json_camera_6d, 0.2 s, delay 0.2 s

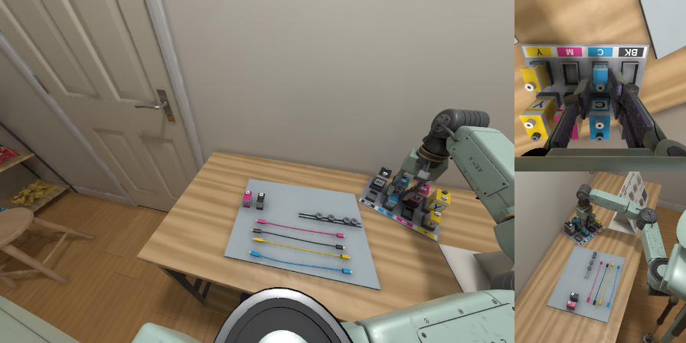R 480 68 577, 0 73 68, -76 -44 48, 32. Base. Head 19 43. Camera 524, 0 -73 -68
{"arm": {"position": [0.480, 0.068, 0.577], "rotation": [-0.653, 0.516, -0.554, -0.757, -0.444, 0.480], "gripper": 0.032}, "base": [0.000, 0.000, 0.000], "head": [0.332, 0.749]}

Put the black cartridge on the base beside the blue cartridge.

{"arm": {"position": [0.480, 0.064, 0.574], "rotation": [-0.654, 0.516, -0.554, -0.757, -0.443, 0.481], "gripper": 0.032}, "base": [0.000, 0.000, 0.000], "head": [0.332, 0.749]}
